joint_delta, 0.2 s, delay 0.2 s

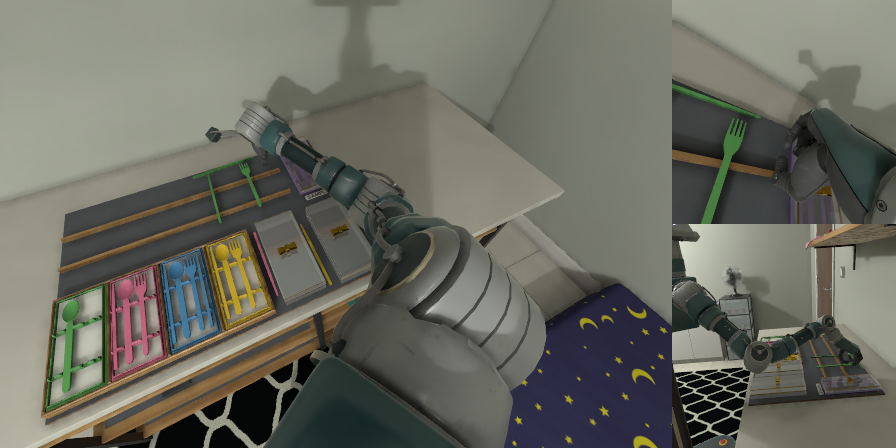R joints 31 41 -13 78 14 -76 47, 615 -462 53, 2 -3 -100, 71 -71 3, 4, tips 18 33 107, 18 61 108, 7 43 74, -10 40 66, -22 39 60. Torso joints 695. Base. Head -56 55. Camera 94 -65 610, 32 -47 -82, -83 -56 0

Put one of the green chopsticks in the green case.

R635416434306526631355501t500500500i500500500m500500500r500500499l500500499 B500500500 E501500
